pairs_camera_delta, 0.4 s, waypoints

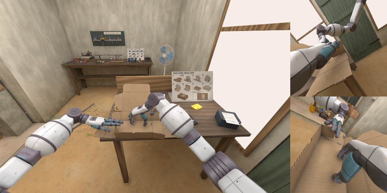R -49 198 774, 0 85 52, -96 -15 23, 70, tips 21 12 153, 30 102 154, 6 103 154. L -260 256 744, 50 75 44, -87 42 27, 38, tips 73 -128 92, 35 -183 112, 6 -190 126. Base. Head 0 31. Camera 1414, 0 -85 -52

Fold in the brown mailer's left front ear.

R: position x=+2 y=+11 z=+7 rotation rx=-0.5 ry=+0.2 rz=-0.2 grip=-1 thumb thumb_x=+0 thumb_y=+1 thumb_z=+0 index index_x=+0 index_y=+0 index_z=+0 middle middle_x=+0 middle_y=+0 middle_z=+1 | L: position x=-7 y=-25 z=-7 rotation rx=+0.6 ry=-0.8 rz=+2.0 grip=-4 thumb thumb_x=-1 thumb_y=+0 thumb_z=+0 index index_x=+5 index_y=+9 index_z=+10 middle middle_x=+0 middle_y=+0 middle_z=-1 | base forward=+0 left=+0 turn_left=+0.0
